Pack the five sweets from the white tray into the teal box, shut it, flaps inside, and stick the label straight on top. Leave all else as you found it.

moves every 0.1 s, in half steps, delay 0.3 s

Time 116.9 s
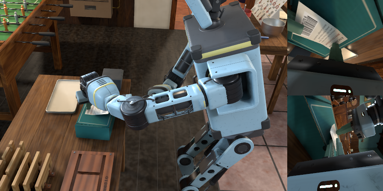C536 R466726535403521507479402502008e553724600 L446731539485593533409500458000e503672461

hold
R520494498
R540490501502498500500
R547488525500488496500e521504552
R539488549500480492500e518496590
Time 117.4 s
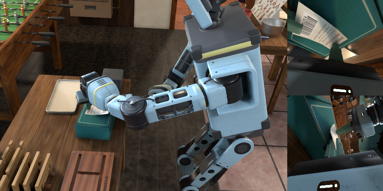C536 R467726535402521507479402502008e554724600 L446731539485593533409500458000e503672461

R527486557500478490500e512488598
R519488548500480492500
R509494526500488496500
R502498510
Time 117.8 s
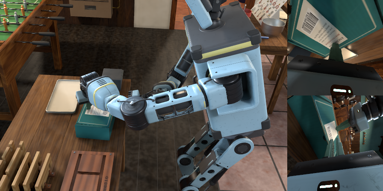C536 R476723541403525498475403499008e558724615 L446731539485593533409500458000e503672461

hold
R498500500500500500500
hold
L500504498
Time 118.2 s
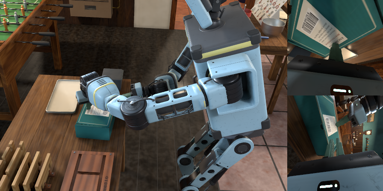C536 R478722546404527491473404497008e559722622 L446731539485593533409500458000e503672461

L500494498
L506486498
L540486497
L574498494498502500500
L558514495
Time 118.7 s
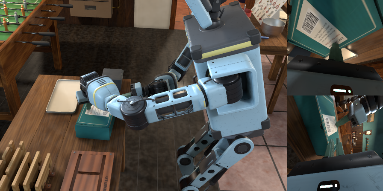C536 R478722546404528491473404497008e559722622 L446730538485593533409500458000e503671460

L520522498
L502518500
hold
L500498502
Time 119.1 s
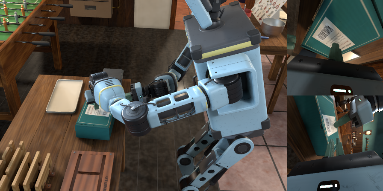C536 R478722546404527490473404497008e559722622 L456730537484593532409499458000e505672454

L506490502e498488496
L536488499
L562494495
L548510493
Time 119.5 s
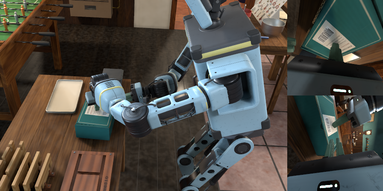C536 R478722546404528491473404497008e559722622 L457731537485593532409500458000e505673454

L516520498
L500518500
hold
L500500502
